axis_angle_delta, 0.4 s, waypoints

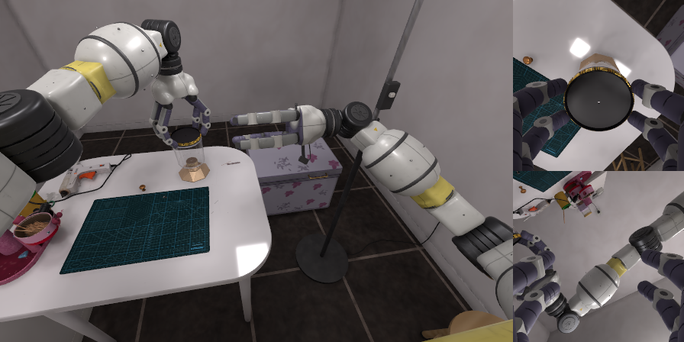R 700 -70 350, 0 100 0, -87 0 50, 140, tips 30 -83 235, 29 82 235, -29 82 234, -29 -82 234. L 960 123 203, 0 0 -100, 55 -84 0, 102, tips 30 65 234, 29 -63 234, -29 -63 234, -29 64 234. Camera 153 -15 689, 74 -14 -66, -18 -98 0

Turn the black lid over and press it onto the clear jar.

right position: 0.0 0.0 0.0; gripper: 14.0; thumb: 0.0 0.0 0.0; index: 0.0 0.0 0.0; middle: 0.0 0.0 0.0; ring: 0.0 0.0 0.0
left position: 0.0 0.0 -0.4; rotation: 0.02 0.00 1.00 5.4; gripper: 8.7; thumb: 0.0 -1.0 -0.1; index: 0.0 1.8 -0.2; middle: 0.0 1.8 -0.2; ring: 0.0 -1.9 -0.2
